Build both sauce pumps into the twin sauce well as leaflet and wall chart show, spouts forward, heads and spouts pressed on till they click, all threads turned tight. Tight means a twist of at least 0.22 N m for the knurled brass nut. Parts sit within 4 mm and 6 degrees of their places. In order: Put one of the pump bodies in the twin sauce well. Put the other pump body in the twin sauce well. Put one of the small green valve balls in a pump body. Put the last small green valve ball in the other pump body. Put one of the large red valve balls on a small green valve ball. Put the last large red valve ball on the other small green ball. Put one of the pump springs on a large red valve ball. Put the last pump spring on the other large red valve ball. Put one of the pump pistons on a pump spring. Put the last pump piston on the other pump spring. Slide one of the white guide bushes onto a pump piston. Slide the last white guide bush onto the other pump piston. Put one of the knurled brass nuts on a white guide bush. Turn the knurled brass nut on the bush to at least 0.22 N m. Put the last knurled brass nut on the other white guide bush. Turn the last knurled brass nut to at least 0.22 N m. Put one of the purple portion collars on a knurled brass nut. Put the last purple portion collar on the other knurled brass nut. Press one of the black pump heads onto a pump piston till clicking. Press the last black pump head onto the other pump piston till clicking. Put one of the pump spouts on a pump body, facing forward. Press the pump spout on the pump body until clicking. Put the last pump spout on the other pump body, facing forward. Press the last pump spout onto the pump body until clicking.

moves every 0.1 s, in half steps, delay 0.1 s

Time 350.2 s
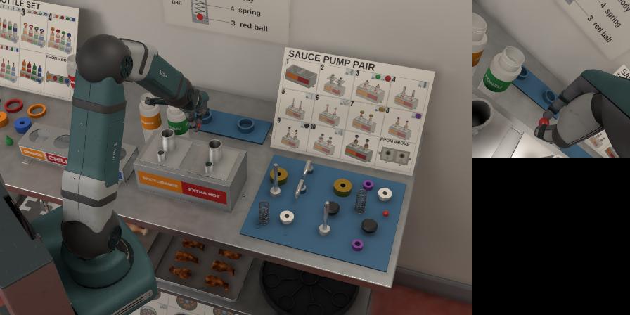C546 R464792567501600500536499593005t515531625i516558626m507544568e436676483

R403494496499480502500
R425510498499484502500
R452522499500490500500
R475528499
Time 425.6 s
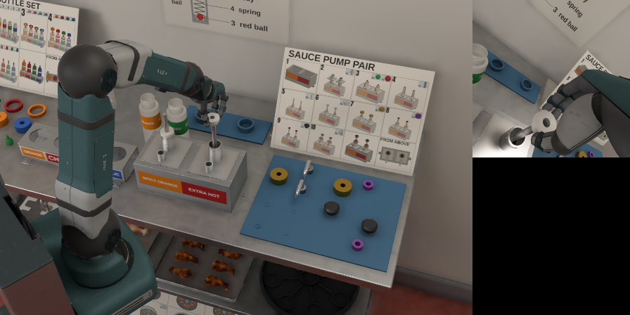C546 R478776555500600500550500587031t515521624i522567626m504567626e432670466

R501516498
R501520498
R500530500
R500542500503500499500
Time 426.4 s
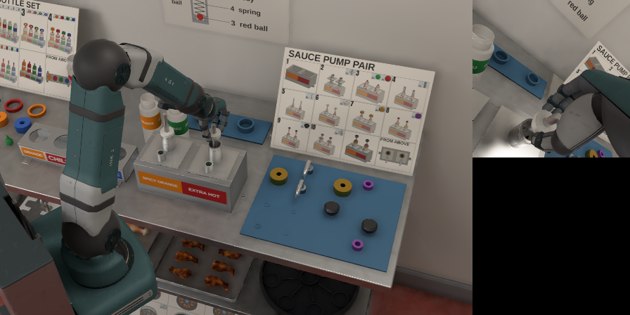C546 R478789555500600501550499587031t515521624i522567626m504567626e436673474

R501528498
R500520500
R500516500
R500514500
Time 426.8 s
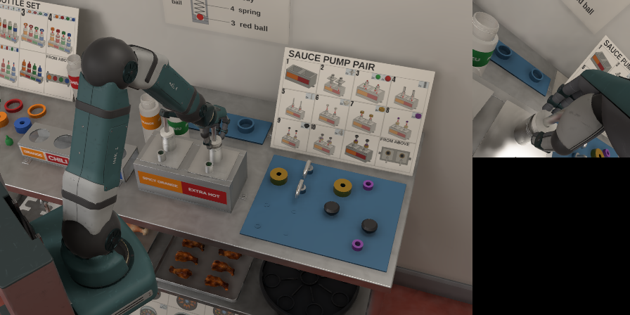C546 R478796555500600500550500587031t515521624i522567626m504567626e439675479

R500508500
hold
hold
Rt501505499i499496499m500499499
Rt500502500i500499500
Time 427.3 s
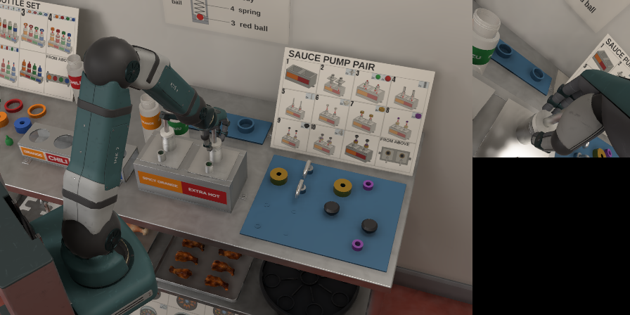C546 R478797555500600500550500587031t515521624i522567626m504567626e439676480

Rt500499500i500501500m500501500
Rt500497500i500503500m500503500
Rt500495500i500505500m500506501
Rt500490500i500513499m500512500
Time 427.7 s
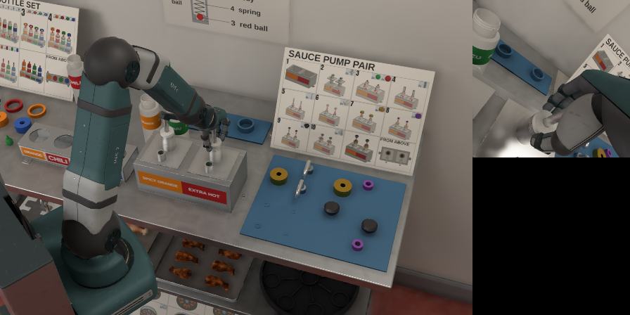C546 R478797555500600500550500587035t515519624i521569626m504569626e439676480

Rt500494500i500510500m500510500
Rt500498500
Rt500502500i500501500m500502500
hold
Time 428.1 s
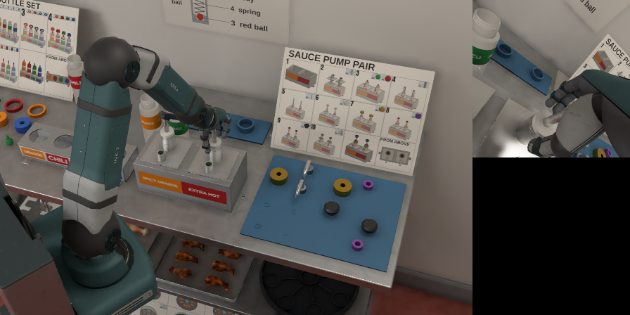C546 R478797555500600500550500587051t515513625i521580626m504580626e439676480

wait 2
R500478500
R501460498t500494500i500506500m500505500
R510460492500504500500t500493500i500507500m500506500
R521478484500506500500
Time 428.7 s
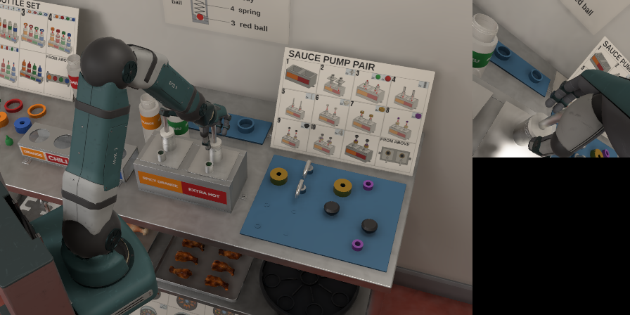C546 R478793555500600501550499587052t515513625i521580626m504581626e438674477

R546502476500512500500
R569522469500518500500
R587540470500520500500
R593554480500518500500
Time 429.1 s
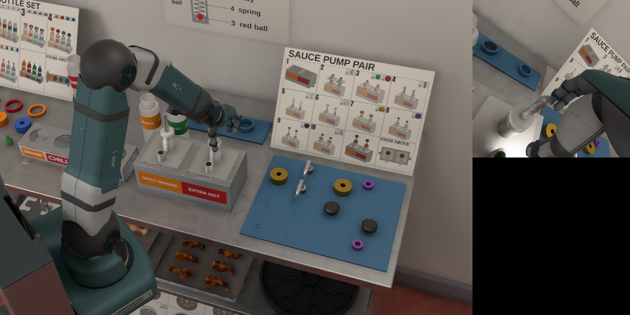C546 R486792551500600501557499582063t515508625i521586626m504586626e440674476

R594564495498516499500
R594568506500514500500
R589570518500510500500
R583572528501508498500
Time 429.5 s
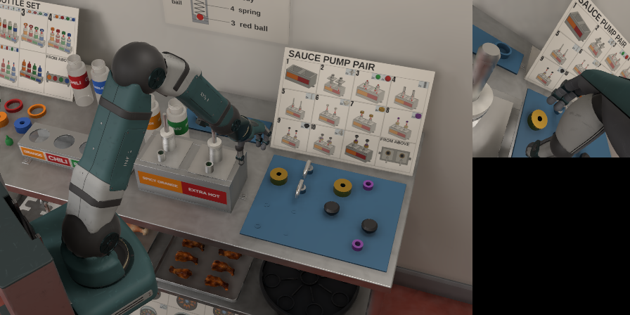C546 R504804549499600500566500575063t515507625i521586626m504586626e453682484

R569570533
R556564535501502498500
R538552527
R522540518
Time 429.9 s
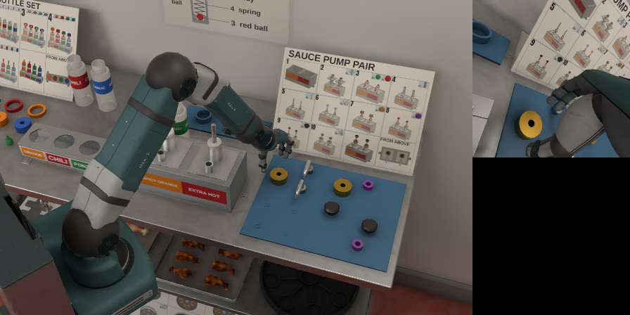C546 R518818555500600500569500572063t515507625i521586626m504586626e464696493

R509524508
hold
hold
hold
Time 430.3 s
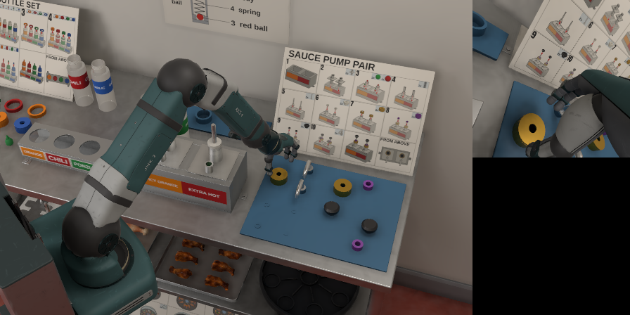C546 R521824558500600500569500572063t515507625i521586626m504586626e468701496

R500522500
R500544500
R500550500
R502536501t500506500i500496500m500495500
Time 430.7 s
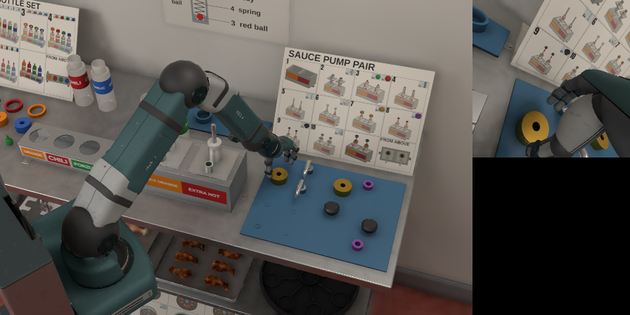C546 R521828558500600500569500572063t515507625i521586626m504586626e469704497

R500524500
R498518499i500496500m500495500
Rt500504500i500495500m500494500
Rt500504500i500495500m500494500
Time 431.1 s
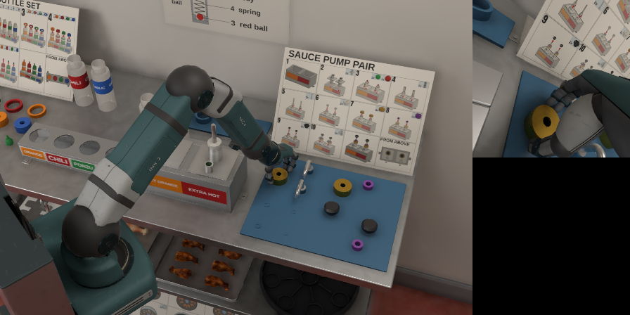C546 R521834558500600500569500572054t515512625i521583626m504581626e471708499

Ri500495500m500494500
Rt500504500i500495500m500494500
Rt500499500i500494500m500494500
Ri500494500m500499500
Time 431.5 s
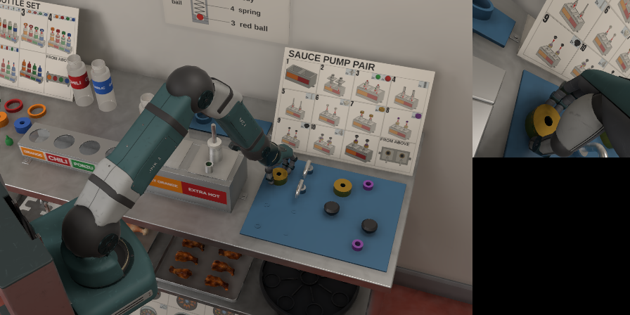C546 R521835558500600500569500572046t515515625i521577626m504575626e471708500

Rt500503500i500498500m500498499
Rt501513499i500496499m500497499
Rt501520497i499492498m500494498
Rt501521496i499489497m500494498
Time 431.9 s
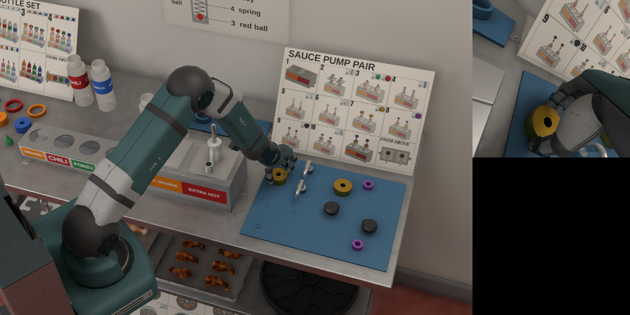C546 R521835558500600500569500572044t515514625i521574626m504573626e471708500

R502498501m500492498
R500486500t501516497i500490498m500493498
R500470500t501513498i500491499
R498444499t500512498i500492499m500494499
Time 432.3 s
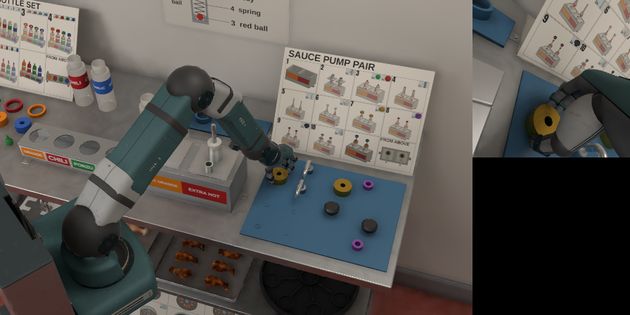C546 R521834558500600500569500572042t515516624i521574625m504573626e471708499

R496420500
R490400501t500511499i500493499m500495499
R483392502499498502500t500511499
R475388504499496502500t500510499i499494499
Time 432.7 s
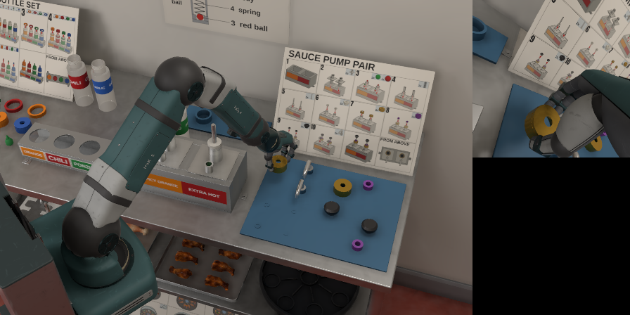C546 R520819558500600501569499572043t515516624i521574626m504573626e466698494

R466390503500494500500
R456394504500492500500
R446400505499490502500m501496499
R435406508499488502500
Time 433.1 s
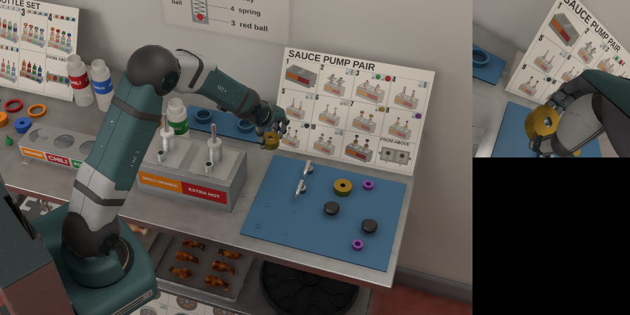C546 R515799558500600501567499574043t515515625i521574625m504573626e455684486

R427412510500488500500i500495499
R416420509500486500500
R408430511499484502500
R400442513499480502500
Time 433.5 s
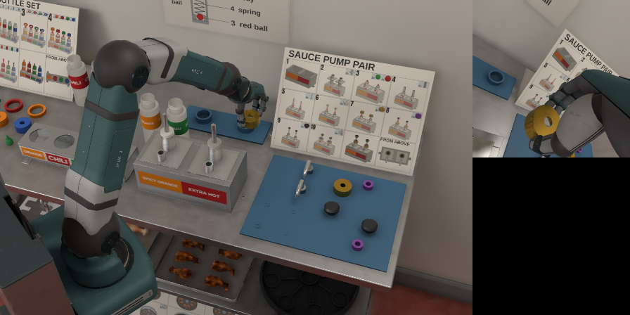C546 R500779560501600501559499580043t515515625i521574625m504573626e442675476

R394452514499480502500
R388462513499478502500
R385472514499476502500
R381486516500476500500
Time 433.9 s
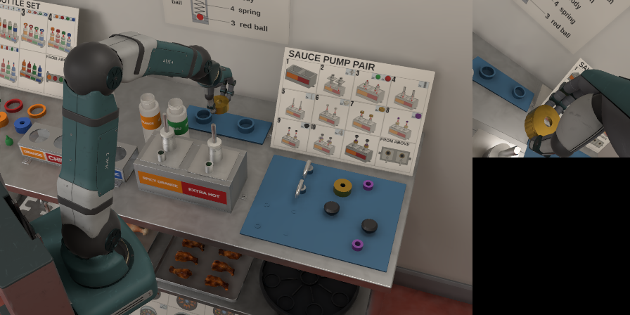C546 R479769562500600500548500588043t515515625i521574625m504573626e432671469

R381500516499476502500
R384514516499476502500
R392526513499476502500
R418538510500482500500
